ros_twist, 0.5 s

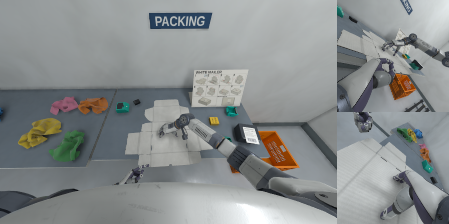R 469 -2 815, 0 2 -100, 0 100 2, 96, tips 15 -13 122, 21 104 125, 5 106 124, -12 106 122, -28 104 102. L 205 125 836, -5 -98 -20, -99 7 -7, 0, tips 33 -78 95, 29 -110 121, 5 -40 64, -10 -38 59, -22 -37 54. Base. Head 0 53. Camera 122 0 1556, 60 0 -80, 0 -100 0

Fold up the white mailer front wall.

right_twist: {linear: {x: 0.000, y: 0.000, z: 0.000}, angular: {x: 0.00, y: 0.00, z: 0.00}}
right_gripper: {position: 0.096}
right_thumb: {thumb_x: 0.000, thumb_y: 0.000, thumb_z: 0.002}
right_index: {index_x: 0.000, index_y: 0.000, index_z: 0.000}
right_middle: {middle_x: -0.003, middle_y: 0.003, middle_z: 0.003}
right_ring: {ring_x: 0.000, ring_y: 0.000, ring_z: 0.000}
right_little: {little_x: 0.000, little_y: 0.000, little_z: 0.000}
left_twist: {linear: {x: -0.042, y: -0.086, z: -0.090}, angular: {x: -0.53, y: 0.10, z: 0.30}}
left_gripper: {position: 0.000}
left_thumb: {thumb_x: 0.000, thumb_y: 0.000, thumb_z: 0.000}
left_index: {index_x: 0.000, index_y: 0.000, index_z: 0.000}
left_middle: {middle_x: 0.000, middle_y: 0.000, middle_z: 0.000}
left_ring: {ring_x: 0.000, ring_y: 0.000, ring_z: 0.000}
left_little: {little_x: 0.000, little_y: 0.000, little_z: 0.000}
cmd_vel: {linear: {x: 0.000, y: 0.000}, angular: {z: 0.000}}
head: {pan: 0.00, tilt: 0.00}
